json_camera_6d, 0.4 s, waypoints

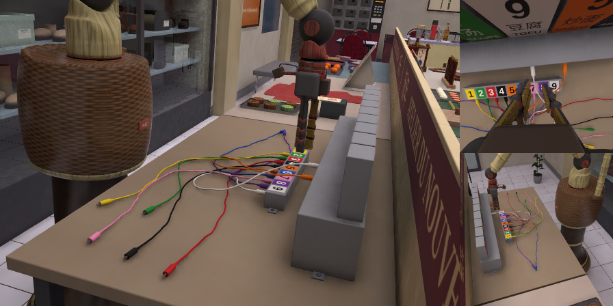R 181 -26 1095, -6 94 33, -38 29 -88, 26. Base. Camera 486, 7 -94 -34
{"arm": {"position": [0.181, -0.026, 1.095], "rotation": [0.925, 0.178, -0.337, -0.376, 0.289, -0.880], "gripper": 0.026}, "base": [0.000, 0.000, 0.000]}

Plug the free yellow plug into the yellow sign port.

{"arm": {"position": [0.090, -0.030, 1.074], "rotation": [0.686, 0.287, -0.668, -0.725, 0.186, -0.664], "gripper": 0.026}, "base": [0.000, 0.000, 0.000]}
